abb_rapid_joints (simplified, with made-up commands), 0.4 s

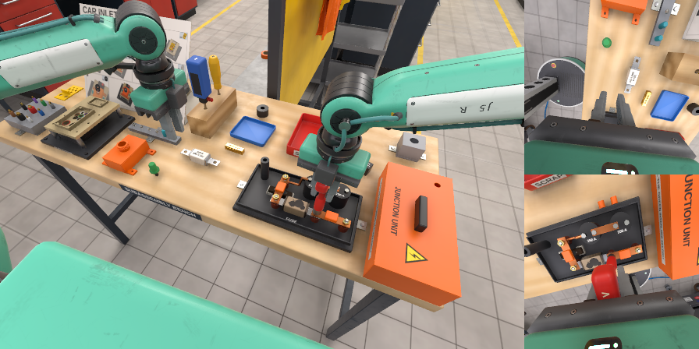R joints 112 16 -111 113 -75 69 -80, 455 8 124, 0 -1 -100, -16 -99 1, 21. L joints 96 70 -88 119 96 -96 -44, 483 354 169, 0 0 -100, 100 -6 0, 18. Torso joints 660. Base. Camera 128 27 546, 60 21 -77, 32 -95 0
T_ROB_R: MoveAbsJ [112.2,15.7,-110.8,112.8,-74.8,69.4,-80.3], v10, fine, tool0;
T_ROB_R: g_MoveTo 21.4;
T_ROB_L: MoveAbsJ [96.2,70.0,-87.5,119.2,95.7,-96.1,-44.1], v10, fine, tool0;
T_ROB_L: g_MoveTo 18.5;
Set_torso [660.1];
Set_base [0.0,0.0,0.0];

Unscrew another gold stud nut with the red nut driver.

T_ROB_R: MoveAbsJ [108.3,17.4,-106.7,113.0,-77.9,73.5,-134.2], v50, fine, tool0;
T_ROB_R: g_MoveTo 0.0;
T_ROB_L: MoveAbsJ [96.2,70.0,-87.5,119.2,95.7,-96.1,-44.2], v10, fine, tool0;
Set_base [0.0,0.1,0.0];
